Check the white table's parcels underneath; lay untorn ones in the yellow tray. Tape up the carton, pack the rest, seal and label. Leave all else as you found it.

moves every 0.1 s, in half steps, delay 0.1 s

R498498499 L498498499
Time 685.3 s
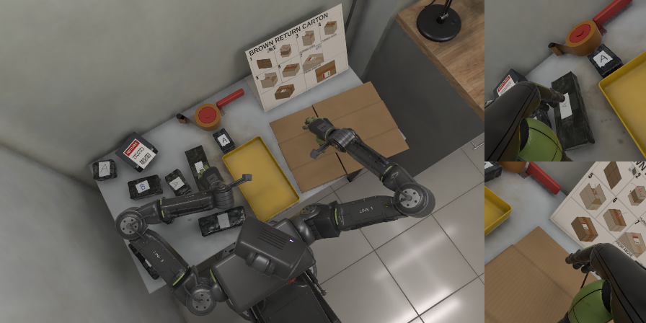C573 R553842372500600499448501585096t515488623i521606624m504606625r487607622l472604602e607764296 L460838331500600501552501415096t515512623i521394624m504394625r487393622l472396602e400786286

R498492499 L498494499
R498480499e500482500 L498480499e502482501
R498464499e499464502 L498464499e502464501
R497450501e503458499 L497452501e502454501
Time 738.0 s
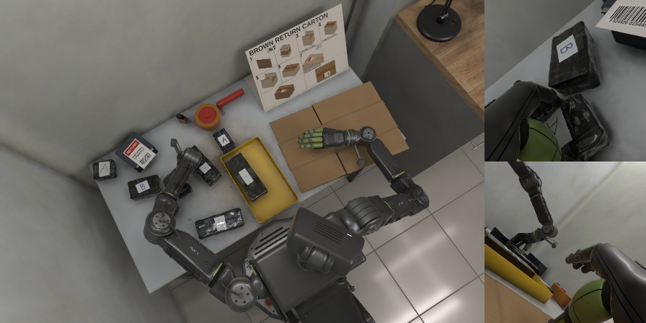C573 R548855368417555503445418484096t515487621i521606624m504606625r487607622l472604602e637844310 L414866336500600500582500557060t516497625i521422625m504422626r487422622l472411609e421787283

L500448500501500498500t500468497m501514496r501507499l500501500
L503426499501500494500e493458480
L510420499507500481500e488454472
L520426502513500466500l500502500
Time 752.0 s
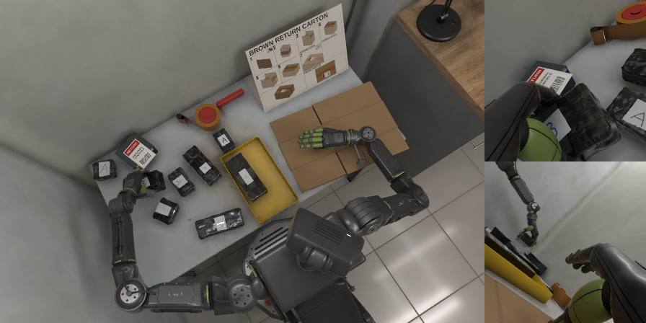C573 R548854368417556503445418484096t515486621i521606624m504606625r487607622l472604602e637844310 L393844332524597510523504403070t516497625i521413626m504413626r488413622l472408608e404788232

L571444491521500445500t497469498r500508500l501501500
L561452492519500453500
L545464491514498464500l501502501
L526478495509500477500i500521498l500503501
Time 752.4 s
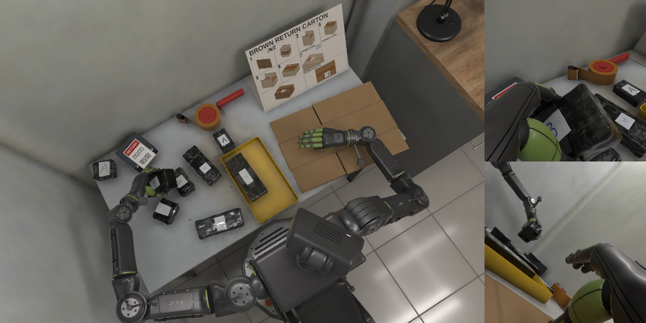C573 R548854368417556503445418484096t515486621i521606624m504606625r487607622l472604602e637844310 L409832330558578523525510404070t515498625i521413626m504413626r487413622l473409608e405792223

hold
L502498501499500497500
hold
hold
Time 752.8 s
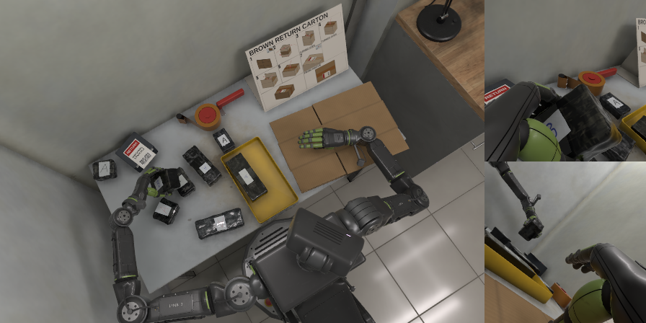C573 R548854368417556503445418484096t515486621i521606624m504606625r487607622l472604602e637844310 L412829330566571526527511404070t514498625i521414626m504413626r487414622l473410609e405794222

L526500499502508504500
L554504499506516510500e502494501
L586508500508526518500
L612510499510534522500
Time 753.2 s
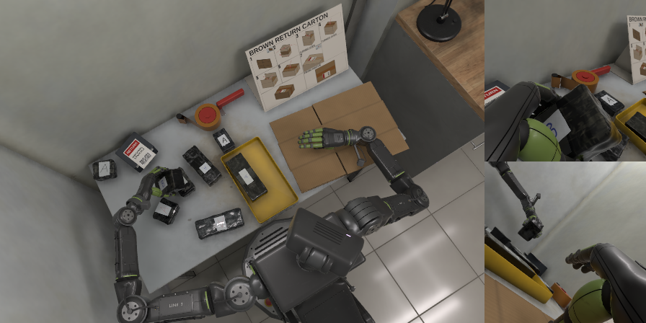C573 R548854368417556503445418484096t515485621i521606624m504606625r487607622l472604602e637844310 L418830330565572523520513403070t514498625i521414626m504413626r487414622l473410609e405793222

L627512498512540523500
L629512497513540526500
L628514496513540526500t500468498m501512498r501507499l499501500e497484540
L628514496512540523500
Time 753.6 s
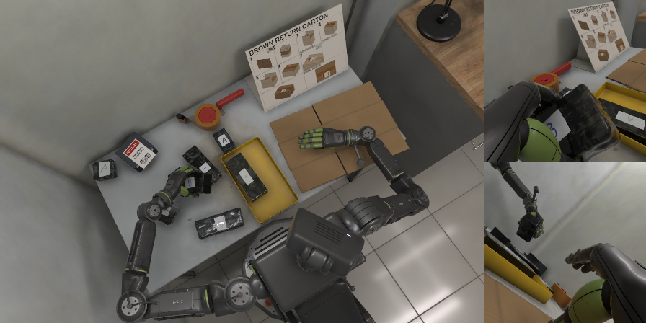C573 R548854368417556503445418484096t515486621i521606624m504606625r487607622l472604602e637844310 L444834329555582513489522403070t514498625i521414626m504413626r487414622l473410609e405793226

L629512497512540523500
L629512497513540526500
L628512496513540526500l500502501e513462596
L628514496514540524500e527452611
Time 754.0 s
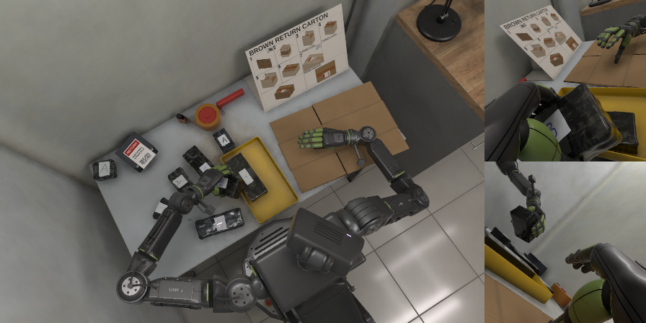C573 R548854368417556503445418484096t515486621i521606624m504606625r487607622l472604602e637844310 L472838329541591506456525414070t515498625i521414626m504413626r488414622l472410608e405789241

L629514495512540523500
L627514494511538525500l500501500
Rt502498499 L622516493512538523500
L612522494513536522500
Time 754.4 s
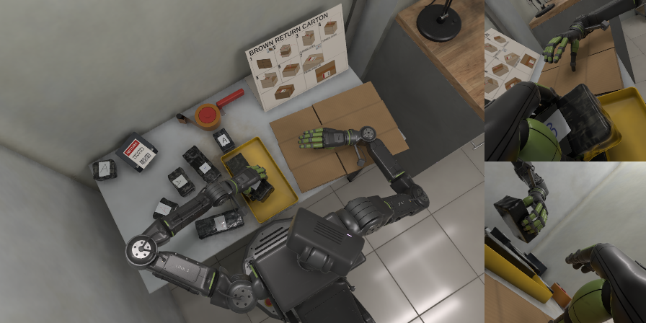C573 R548854368417556503445418484096t515486621i521606624m504606625r487607622l472604602e637844310 L500842328524597504428520433070t515498625i521414626m504413626r488414622l472410609e413777267

L579540496510524515500
L546558497505514508500
L515564497502506504500
L501560498
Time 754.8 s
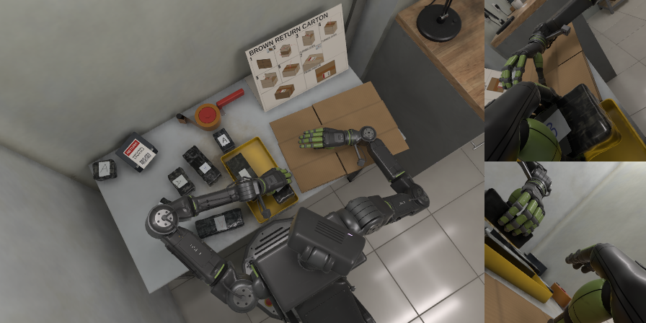C573 R549855368417555503445418484096t516487621i521606624m504606625r487607622l472604602e637844310 L518851327512599506414514450070t515498625i521414626m504413626r488414622l472410609e426778287

L498542499
L498524499
L497514498
Li499518498l501501500
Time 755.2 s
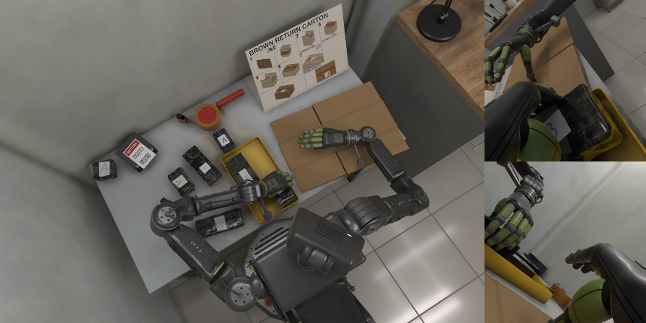C573 R548854368417556503445418484096t516486621i521606624m504606625r487607622l472604602e637844310 L519860327513599507414515451070t515498625i521414626m504414626r488414622l472410609e426787288

hold
hold
Lt499484500i500509500m500506499r500504500
Lt500501500i500500501m500500501r501500500l499500500
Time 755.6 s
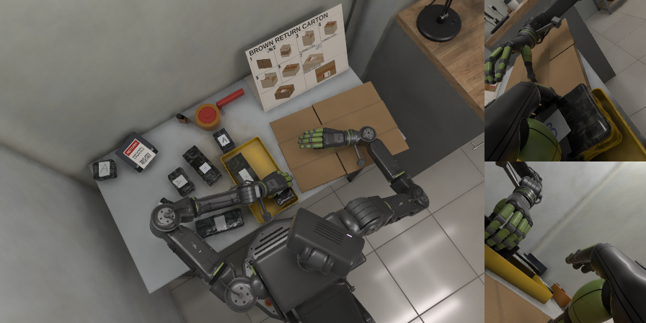C573 R548854368417555503445418484096t516486621i521606624m504606625r487607622l472604602e637844310 L519860327514599508414516451070t515498625i520413625m504414625r488414622l473411608e425788288

Lt500502500i500498500m500498500r500498500l500500501
Lt500503500i500496500m500495500r500495500l500498500
Lt500509499i500486500m500484500r500484500l500489496
Lt500511498i500484499m500478499r500486500l500486494
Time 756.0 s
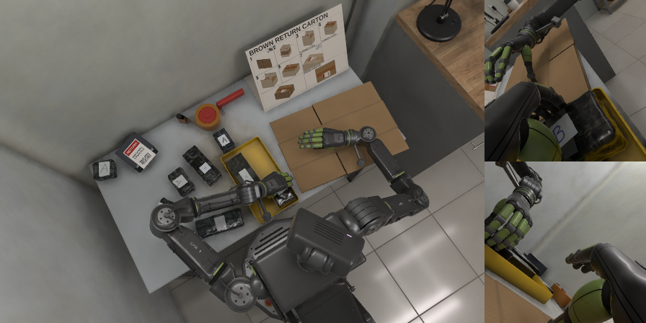C573 R548854368417555503445418484096t516486621i521606624m504606625r487607622l472604602e637844310 L519860327514599508414516451076t515502625i521411625m504412625r488410622l473409609e425789288

Li501486498m500479498r500490500
L500508500t500501500i501491497m500483498r500495500l499495497
Lm500488499
Li500500499l500501501
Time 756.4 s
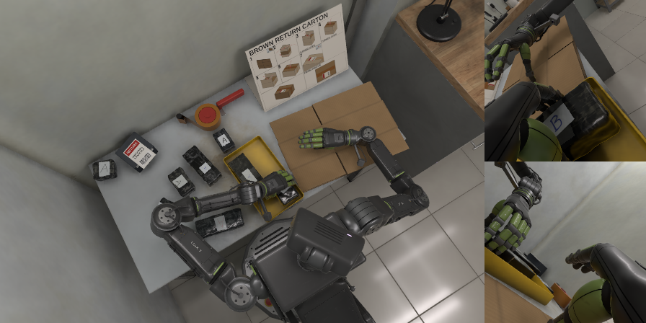C573 R548854368417555503445418484096t516486621i521606624m504606625r487607622l472604602e637844310 L519861327513599508414515451096t515512623i521391623m504393624r488396622l472397603e425789288

Li500503501l501502501
Li500505502m500494499l500501501
L500494500i500507503l500499500
L500478500i499510503m500495499e505466503
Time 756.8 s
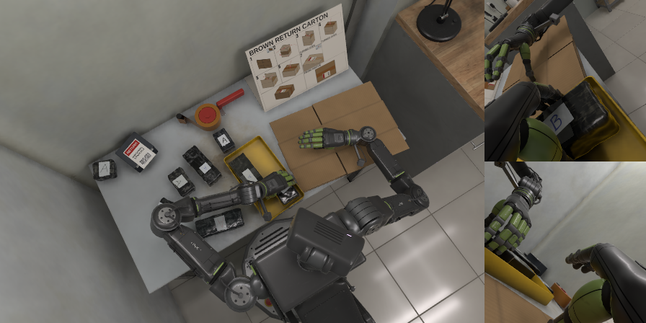C573 R548854368417555503445418484096t516486621i521606624m504606625r487607622l472604602e637844310 L519861327513599507414515451096t515510624i521393623m504392625r488395622l472398603e425789288

L496456500499498502500t500501500i499510503e505448496
Rt501498499 L486438496497494501500m500505501
L466442491498482499500i500499500m500507501
L437460488498466499500i500494499m500507501
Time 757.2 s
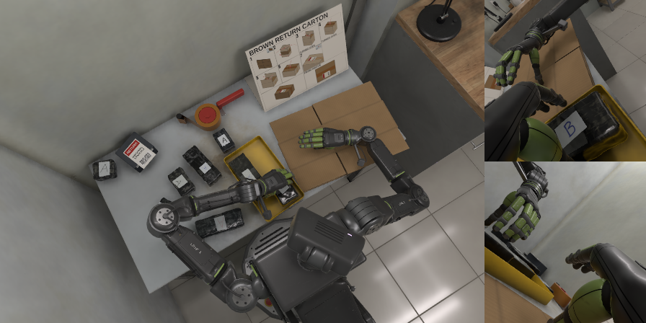C573 R549855368417555503445418484096t516487621i521606624m504606625r487607622l472604602e637844310 L517851327512599507416513448096t515511623i521403627m504390625r488395622l472398604e426780287

L413482486496454500500i500493498
L402494484495448501500
L399498482495444501500e451520413
L399500482496444500500e461516412
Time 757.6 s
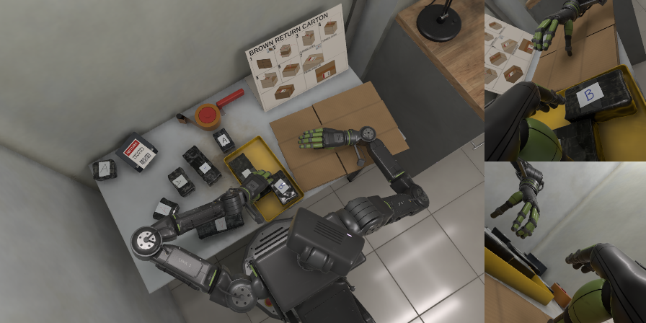C573 R548855368417555503445418484096t516486620i521606624m504606625r487607622l472604602e637844310 L498848324509599508440512421096t515511623i521399626m504395625r488395622l472398604e414782270

L398500484496444500500
Rt500498499 L396500483495444501500
L396498483495442501500
L398498484495442501500
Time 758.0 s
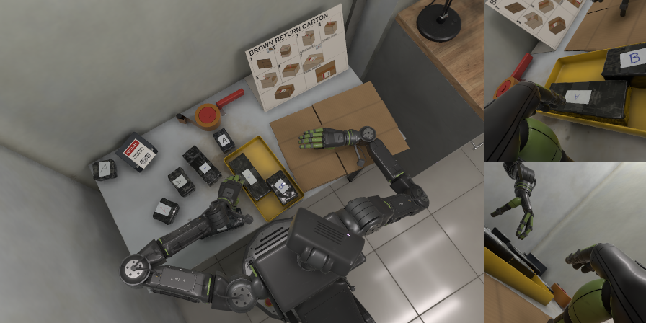C573 R548855368417555503445418484096t516486621i521606624m504606625r487607622l472604602e637844310 L475848320507599508479509403096t515511623i520399626m504395625r488395622l472398604e406786250

L398500484495444501500e495502437
L396500483495444501500
L395498485495444501500
L397500486495444501500
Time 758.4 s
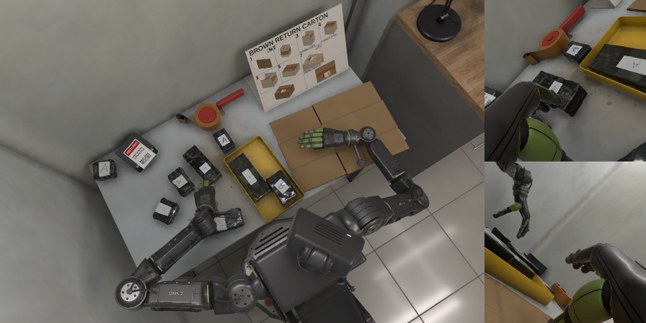C573 R548855368417555503445418484096t515486620i521606624m504606625r487607622l472604602e637844310 L452848316504600507522506403096t515511623i520399626m504395625r488395622l472398604e404787234

L397500486495444501500
L397500486495444501500e502498473
L395498485495442501500
L397498486495442501500
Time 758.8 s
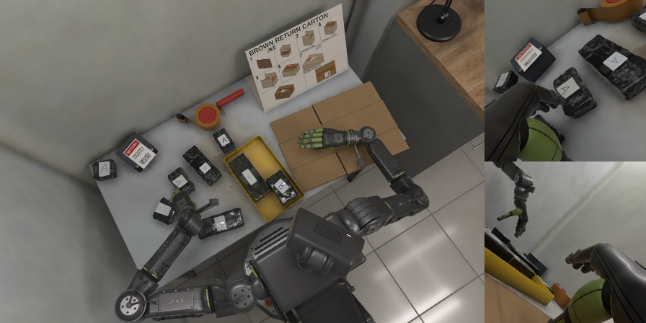C573 R548855368417555503445418484096t515486620i521606624m504606625r487607622l472604602e637844310 L429848313502600504561502421096t515511623i520399626m504395625r488395622l472398604e405788225

L401504486493446500500
L412508488495452501500
L435512492496464502500
L464516495497480501500
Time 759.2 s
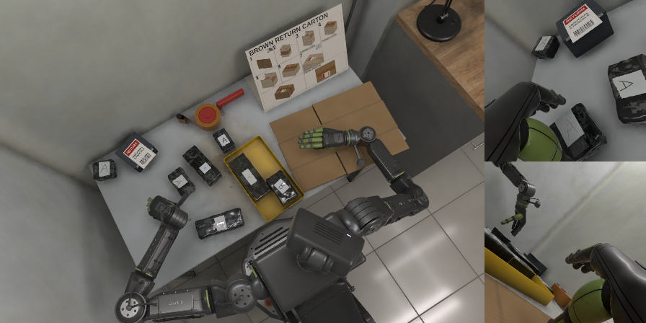C573 R548855368417555503445418484096t515486620i521606624m504606625r487607622l472604602e637844310 L409849309501600501587500450096t515511623i520399626m504395625r488395622l472398604e405789224

L485514498499492502500
hold
hold
L502500501
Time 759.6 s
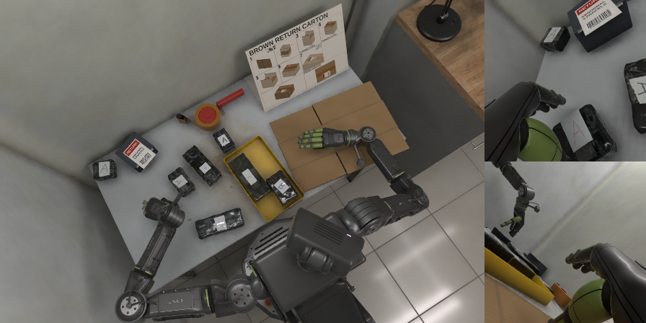C573 R548855368417555503445418484096t515486620i521606624m504606625r487607622l472604602e637844310 L406851309500600500590500456096t515511623i520399626m504395625r488395622l472398604e405790225

hold
L497508501
L495524501e500502504
L495538501e499500509
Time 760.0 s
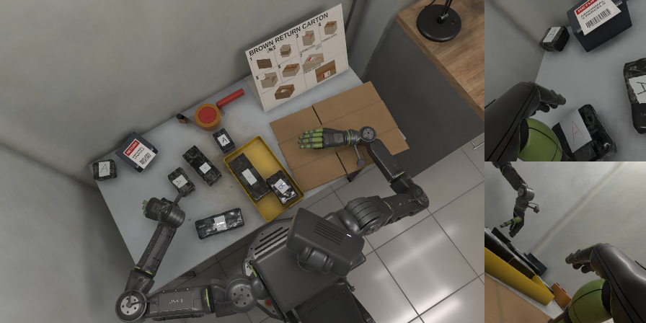C573 R548855368417555503445418484096t515486620i521606624m504606625r487607622l472604602e637844310 L405853309500600500590500456096t515511623i520399626m504395625r488395622l472398604e405790225

L495546501500498500500e498510511
L497544501e498514508
L500540500e498512511
L500528500
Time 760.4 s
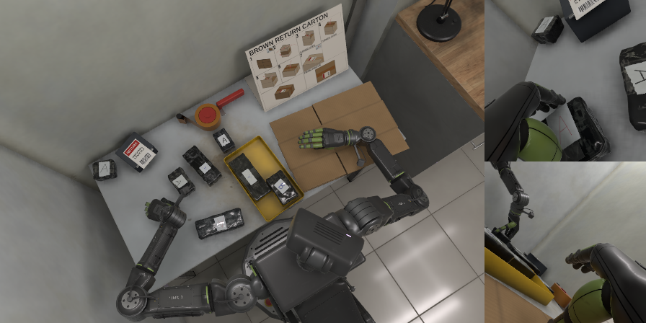C573 R548855368417555503445418484096t515486620i521606624m504606625r487607622l472604602e637845310 L404862309500600500590500456096t515511623i520399626m504395625r488395622l472398604e404792227

Lt500499500
Li501497499
Li501497499
Li501497499
Lt500491501m500505500r500504500l500504502
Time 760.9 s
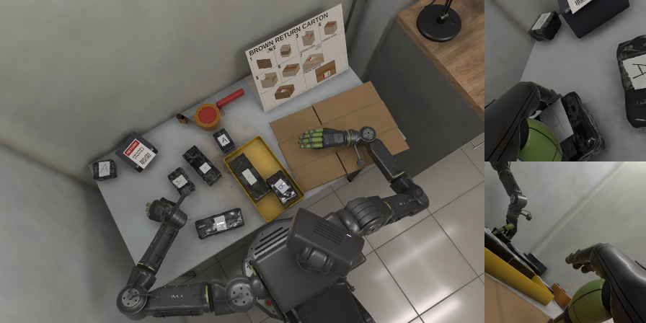C573 R548855368417555503445418484096t515486620i521606624m504606625r487607622l472604602e637844310 L404865309500600500590500456096t515510623i521397625m504395625r488395622l472398604e404793228

Li500499499
Lt500496501m500505500r500504500l500504502
Lt499501500m500505500r500504500l500505502
Lm500505500r500504500l500505502
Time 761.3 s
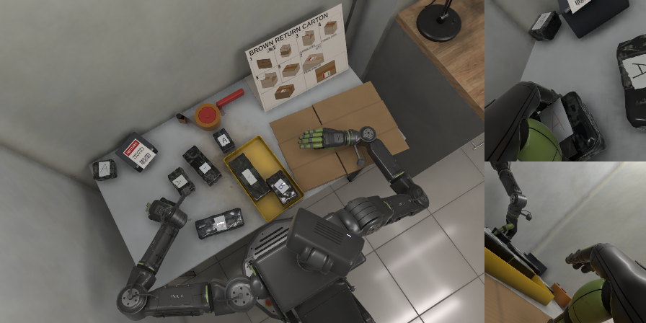C573 R548855368417555503445418484096t515486620i521606624m504606625r487607622l472604602e637844310 L404865309500600500590500456091t515506624i521398625m504401625r488399622l473404607e404793228

Lm500505500r500504500l499501501
Lm500505500r500504500
Lm500505500r500504500
L500500500m500505500r500504500
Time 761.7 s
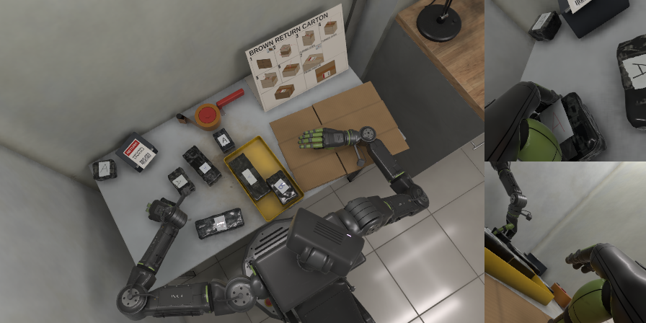C573 R548855368417555503445418484096t515486620i521606624m504606625r487607622l472604602e637844310 L404865309500600500590500456089t515507624i521399626m504407625r488404622l472407608e404793228

Rt500499500 Lm500505500r500504500
Lm500505500r500504500
Lm500505500r500504500
Lm500505500r500504500
Lt500490502i500501500m500501500r499500500l500502501
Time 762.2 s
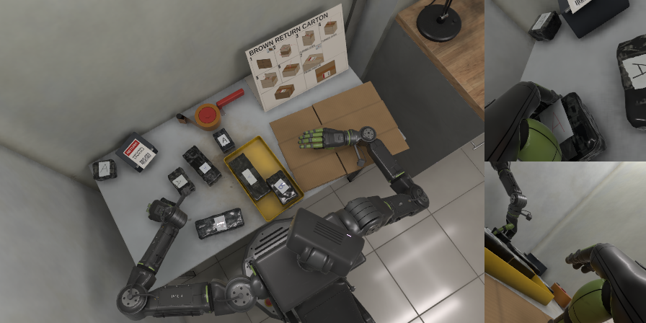C573 R548854368417555503445418484096t515486621i521606624m504606625r487607622l472604602e637844310 L404865309500600500590500456086t515507624i521399626m504414625r488411622l472406608e404793228

Lt501475502i500508502m500504499
Lt502461500i499515503m500508499r500498500
L500490500t502461499i499517503m500511499l501502501
L500474500t501465499m500512498l501503501
L501452503502500497500t500468499i500517503m500513498
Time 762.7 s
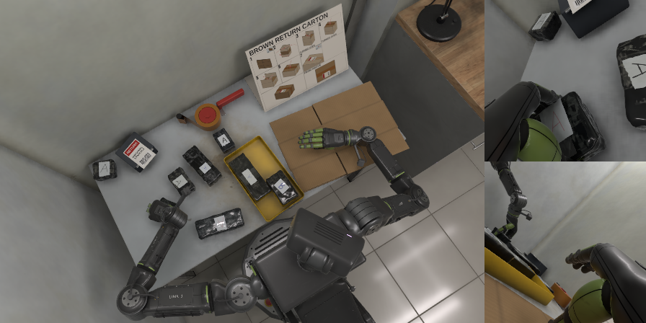C573 R548854368417556503445418484096t515486621i521606624m504606625r487607622l472604602e637844310 L405864309500600500590500456076t516498625i521401626m504413625r488410622l472407608e404793228

L502430504502500492500
L509422508507500481500
L520428514513500466500
L527436518518500455500
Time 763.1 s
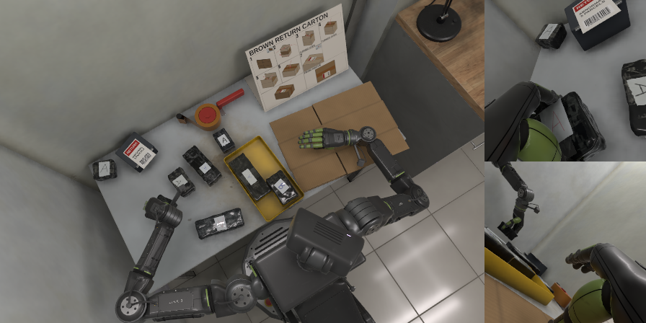C573 R548854368417556503445418484096t515486621i521606624m504606625r487607622l472604602e637844310 L406851310508600503590495456075t515498625i521402627m504414625r488410622l472408608e405790224

L530440520520500447500
L532442521521500445500
L532444521523500446500
L528452519519498453500e504496486
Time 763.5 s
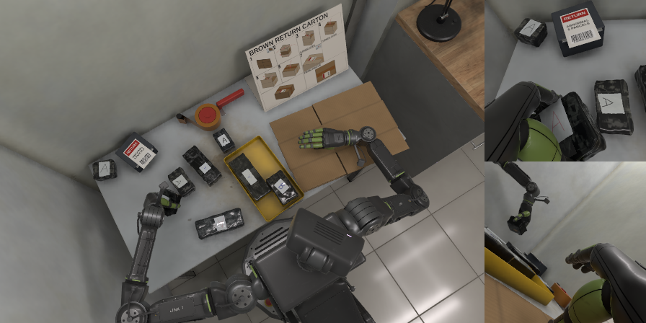C573 R548854368417556503445418484096t515486621i521606624m504606625r487607622l472604602e637844310 L414838315544588517583468453075t515498625i521402627m504414625r488410622l472408608e406789218

L520466514514498464500
L511478509508500479500
L505492503
L502498501501500498500
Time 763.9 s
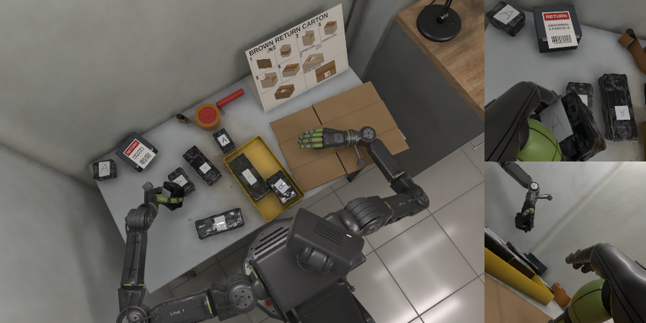C573 R548854368417556503445418484096t515486621i521606624m504606625r487607622l472604602e637844310 L419829318565571526572453449075t515498625i521402627m504414625r488410622l472408608e406789216

hold
hold
L496506495497500510500
L490518489491500520500
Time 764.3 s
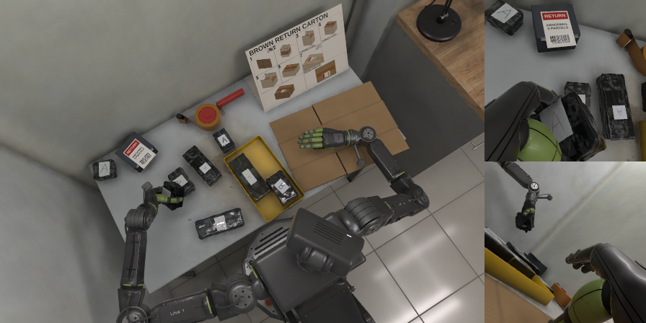C573 R548854368417556503445418484096t515486621i521606624m504606625r487607622l472604602e637844310 L420829318566570526572452449075t515498625i521402627m504414625r488410622l472408608e407789216

L483530481485500533500
L477538477483500544500
L475542476482502550500
L476546474479502551500
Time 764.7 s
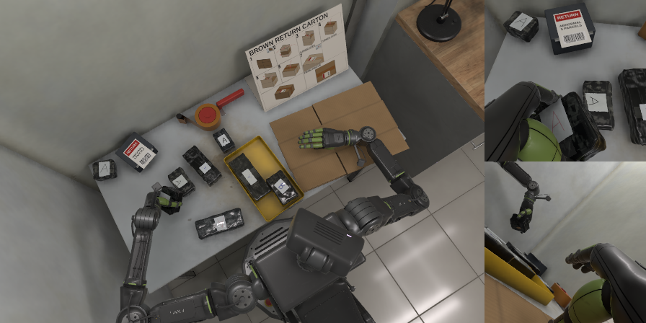C573 R548854368417556503445418484096t515486621i521606624m504606625r487607622l472604602e637844310 L415836314547586519581466453075t515498625i521402627m504414625r488410622l472408608e406789216

Rt500499500 L476548474479500551500
L478550475481500547500
L483558481485500537500e494502522
L488564488490500524500e495506527
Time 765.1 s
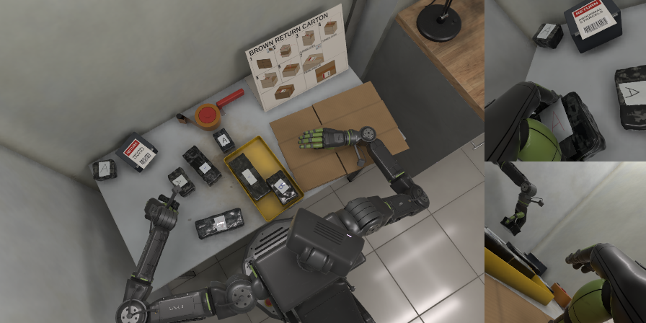C573 R548854368417556503445418484096t515486621i521606624m504606625r487607622l472604602e637844310 L408848308512599505589491456075t515498625i521402627m504414625r488410622l472408608e406790220

L492564493495500513500e497512521
L498558496
L500540500
L500522500
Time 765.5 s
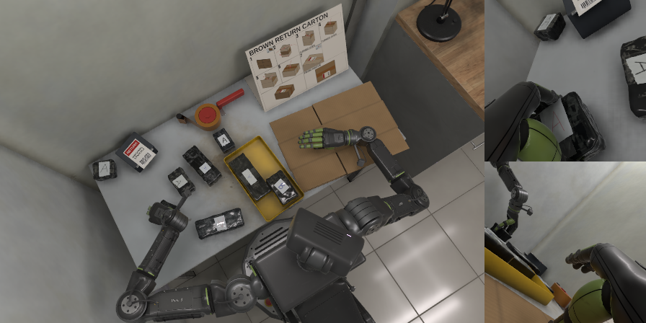C573 R548854368417556503445418484096t515486621i521606624m504606625r487607622l472604602e637844310 L406862306500600500590500457075t515498625i521402627m504414625r488410622l472408608e405792225

Rt500499499 L500508500
hold
hold
hold
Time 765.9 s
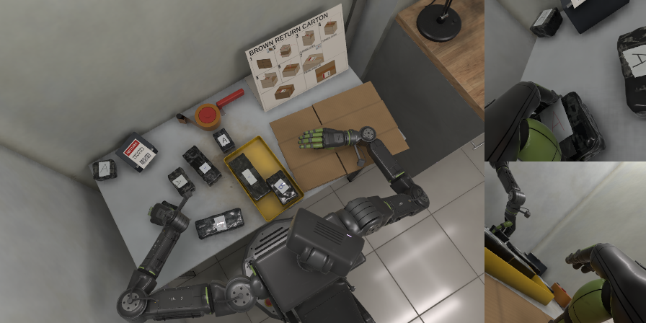C573 R548855368417556503445418484096t515486621i521606624m504606625r487607622l472604602e637844310 L406865306500600500590500457075t515498625i521402627m504414625r488410622l472408608e405793226

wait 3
L499498502
Lt499469499m501513498
hold
hold
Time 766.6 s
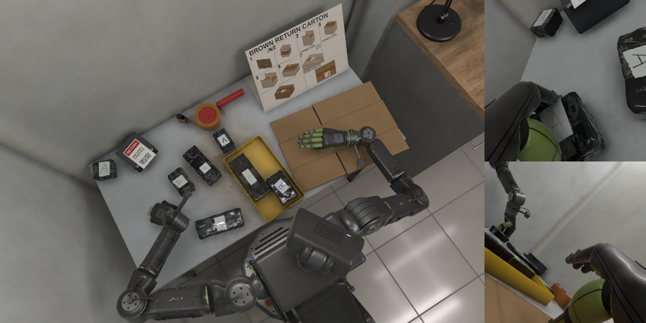C573 R548855368417555503445418484096t515486620i521606624m504606625r487607622l472604602e637844310 L406865306500600500590500457075t515498625i521402627m504414625r488410622l472408608e405793226

L502500501t500484501i499508502m500507499l500501500
Lt501500500i499500500m499500500l500501500
Lt501502500i500499500m500498500r500498500l500498499
Lt501503500i500499500m500496500r500495500
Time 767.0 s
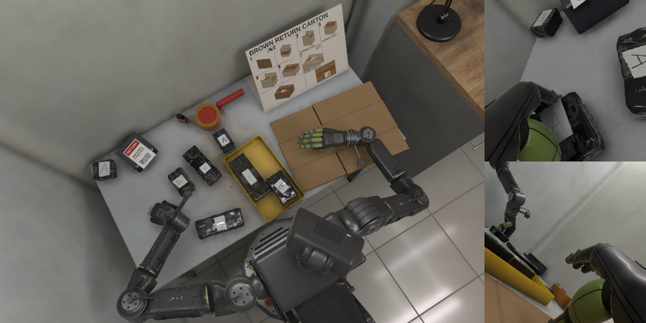C573 R548855368417555503445418484096t515486620i521606624m504606625r487607622l472604602e637844310 L406865306500600500590500457078t514500624i521401626m504413625r488410622l472409608e405793226

Lt500506501i500498500m500487500r500490500l500491496
Lt500506500i500496499m500486500r500490500
Lt500505500i500495499m500491500
L498498499i500495499
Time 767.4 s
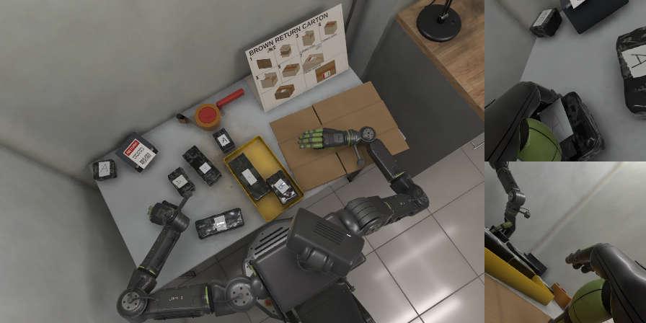C573 R548855368417555503445418484096t515486620i521606624m504606625r487607622l472604602e637844310 L406865306500600500590500456094t514508624i521398625m504401626r488401622l472401605e405793226

L498490499i500498499l501500500
L500476500t500498501i500502501r500504500l500502501
L502456501i500504502r500500499l500499500
L501434503500502500500r500499500l500499500
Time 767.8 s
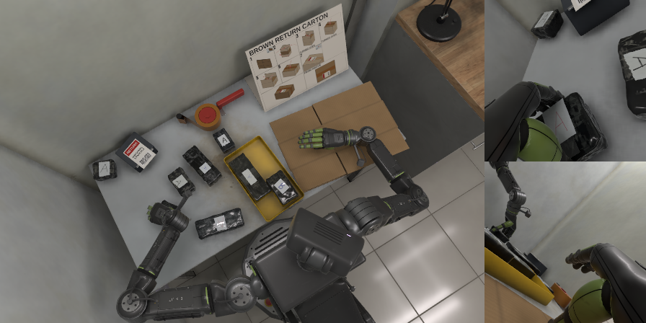C573 R548855368417555503445418484096t515486620i521606624m504606625r487607622l472604602e637844310 L406862306500600500590500457096t515510624i521394624m504399626r488399622l472400604e405793225

L507432511500510500500
L519446527500522500500t500499500
L534468545500534500500e499478525
L543486560500546500500
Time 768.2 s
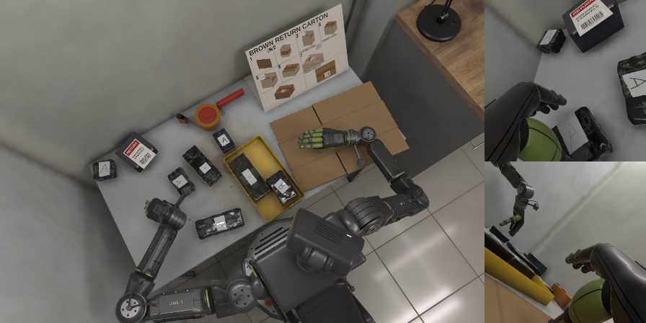C573 R548855368417555503445418484096t515486620i521606624m504606625r487607622l472604602e637844310 L408849309500600500586500449094t515508624i521400626m504399626r488398622l472399604e405789224

Rt501498500 L550496569500554500500
L552500570501556498500
L552500570501556498500
L550500569501556498500
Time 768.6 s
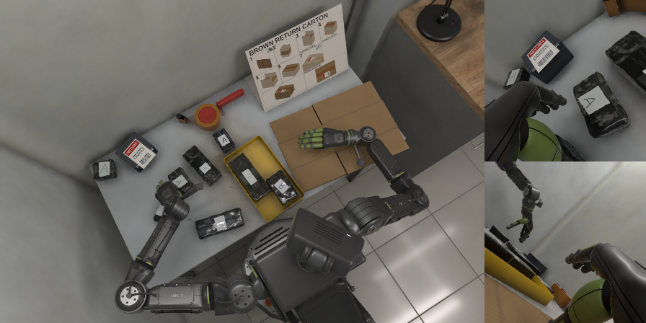C573 R548854368417555503445418484096t515486621i521606624m504606625r487607622l472604602e637844310 L419848323500600500561500420093t515507624i521400626m504399626r488398622l472399604e405787233

L552500570501556498500
L551500572503554499500e509490563
Rt500499499 L549500571503554499500
L550500569501556498500
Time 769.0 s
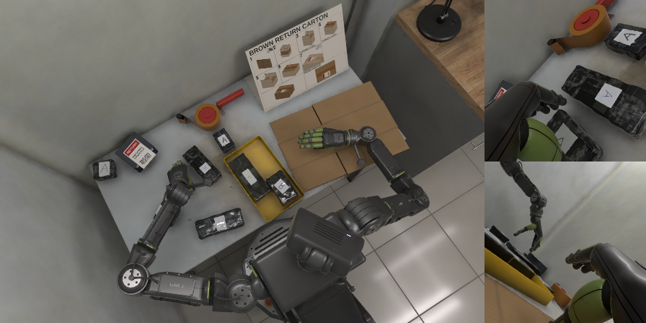C573 R548854368417556503445418484096t515485621i521606624m504606625r487607622l472604602e637844310 L430848339500600499523499403093t515507624i521400626m504399626r488398622l472399604e406785246

L552500570501556498500
L550498569502554501500
L550498569502554501500
L550500569501556498500
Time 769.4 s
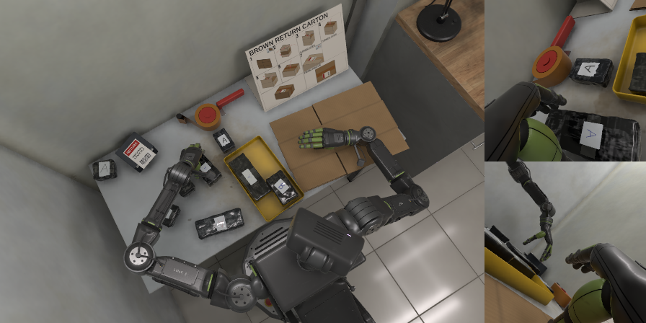C573 R548855368417556503445418484096t515486621i521606624m504606625r487607622l472604602e637844310 L441848354500600499481499402093t515507624i521400626m504399626r488398622l472399604e409786261

L550500569501556498500
L550498569502556501500
L550498569502556501500
L549500566502554501500e579524591
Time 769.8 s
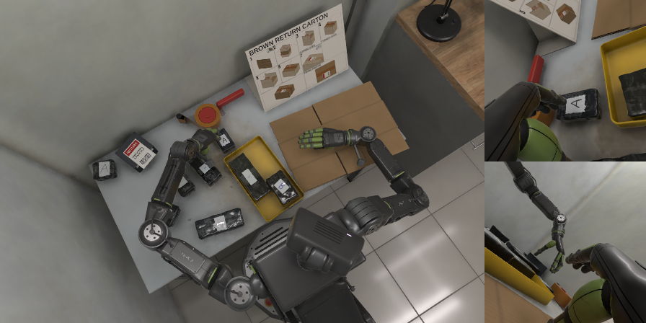C573 R548855368417556503445418484096t516486621i521606624m504606625r487607622l472604602e637844310 L453848370500600499442499419093t515507624i521400626m504399626r488398622l472399604e418793280

L542510555503546499500
L528522540503534499500
L513532522502520501500
L503528506
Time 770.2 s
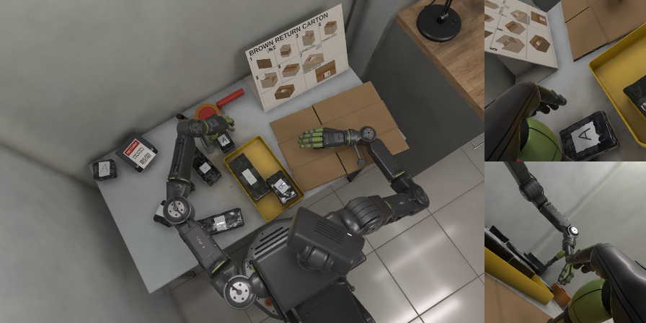C573 R548855368417555503445418484096t516487621i521606624m504606625r487607622l472604602e637844310 L462851382500600499418500443093t515507624i521400626m504399626r488398622l472399604e435799297

L498520499
Rt499498499 L497508498
hold
hold
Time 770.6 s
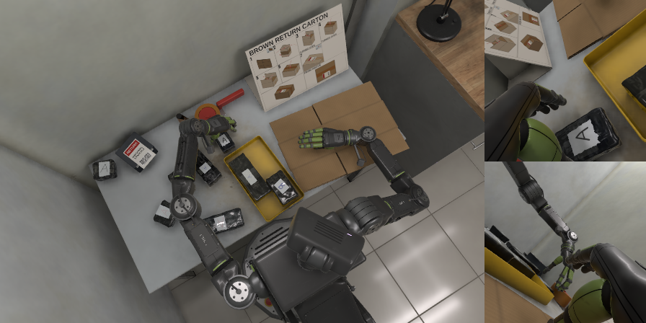C573 R548855368417556503445418484096t516486621i521606624m504606625r487607622l472604602e637844310 L463856384500600500416500446093t515507624i521400626m504399626r488398622l472399604e438802299

hold
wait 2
Rt499498499 L498496496
hold
hold
